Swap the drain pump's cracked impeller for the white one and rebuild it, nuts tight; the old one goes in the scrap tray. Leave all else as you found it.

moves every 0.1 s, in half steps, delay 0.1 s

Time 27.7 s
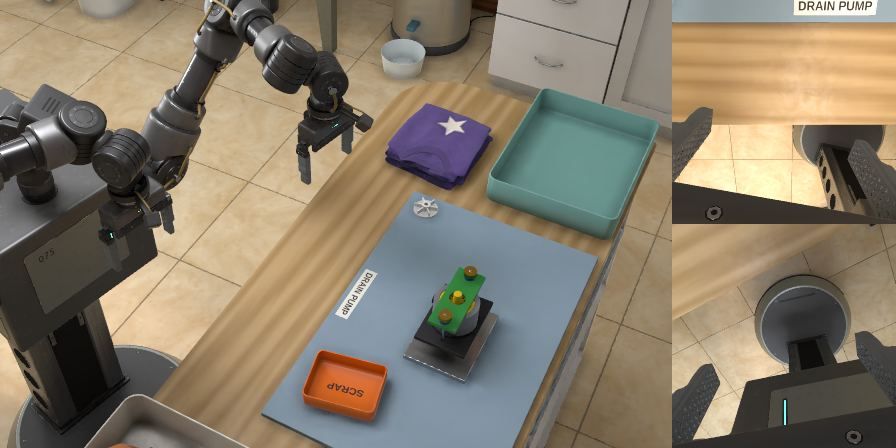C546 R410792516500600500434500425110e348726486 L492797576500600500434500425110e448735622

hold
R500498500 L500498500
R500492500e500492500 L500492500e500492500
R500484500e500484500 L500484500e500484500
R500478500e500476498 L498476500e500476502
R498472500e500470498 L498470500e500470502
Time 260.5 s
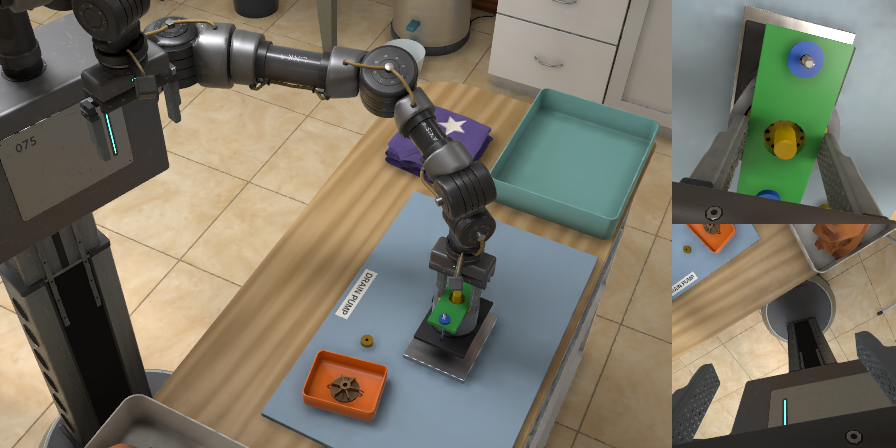C546 R427705489500600500427500431110e364639464 L554827513500600500412500548055e520731557

hold
hold
hold
hold
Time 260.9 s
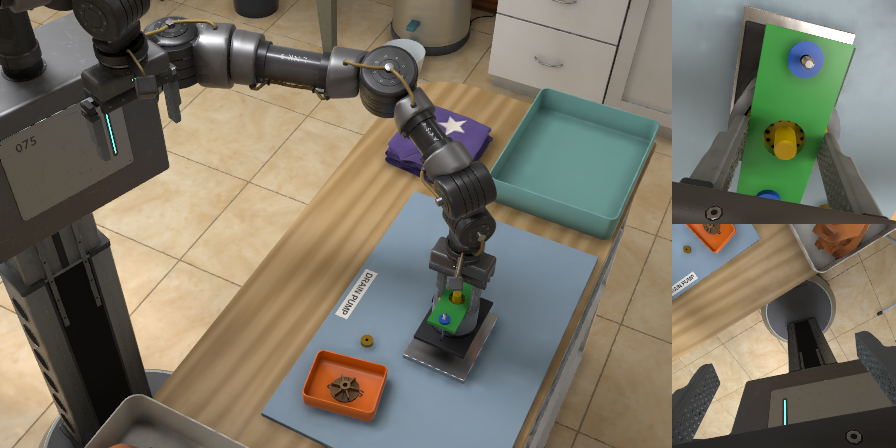C546 R427705489500600500427500431110e364639464 L554827513500600500412500548055e520731557

hold
L501500502500500500519
hold
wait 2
L498498501
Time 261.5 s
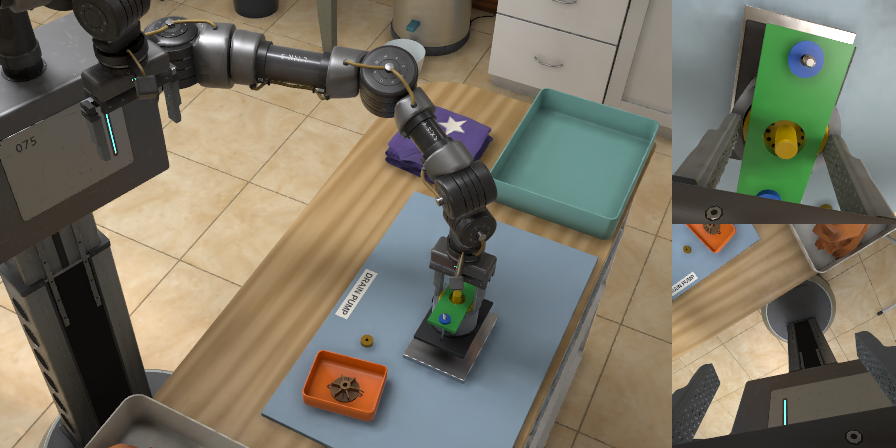C546 R427705489500600500427500431110e364639464 L554827514500600500412500548074e520731557

L497488499
L499474498
L500456500
L498442501
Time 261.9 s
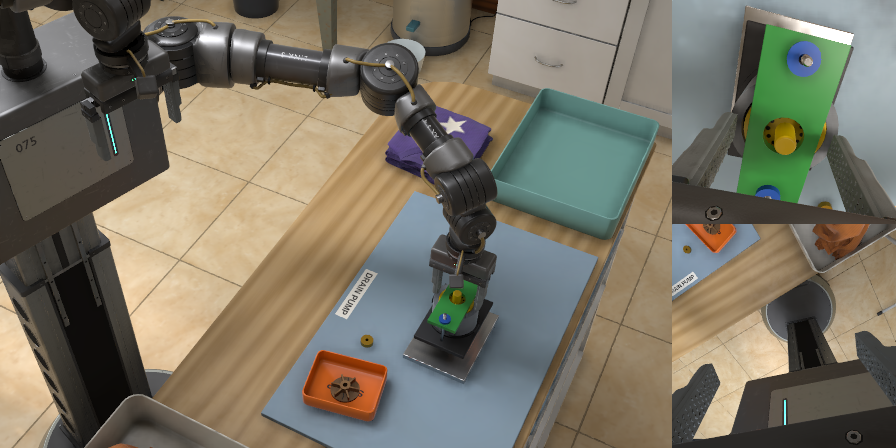C546 R427705489500600500427500431110e364639464 L554824514500600500412500548074e520730558

L492438500500496500500
L481446500500492500466
L459470496500484500500e500474521
L434498495500474500500e502484527
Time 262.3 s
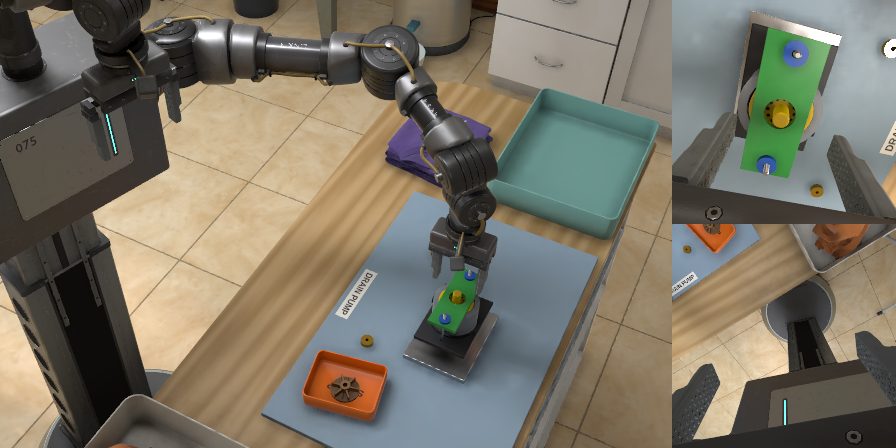C546 R427705489500600500427500431110e363639464 L551812513500600499410500544064e520722563

L408518495501464502500e501502525
L391526494501456502500
L384532492500452500500
L387532493500452500500
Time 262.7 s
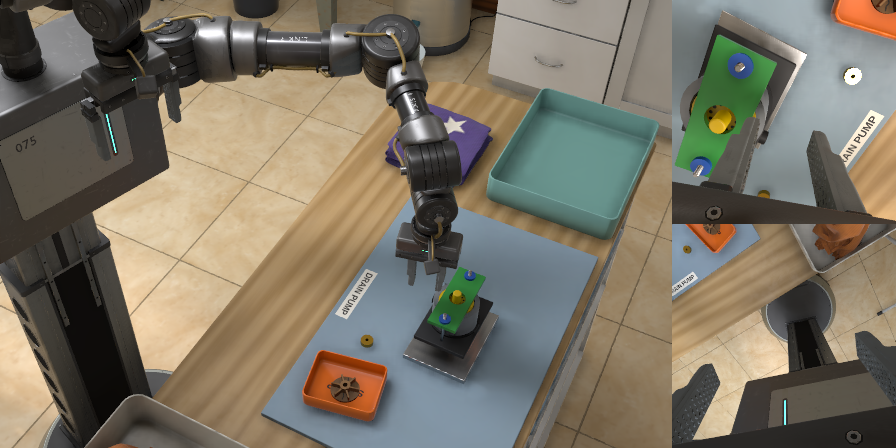C546 R427705489500600500427500431110e364639464 L535815512500600500403500523040e521723567

L402546495501456502500
L423562494501462502500
L453578496498470501500
L476586497498478501500
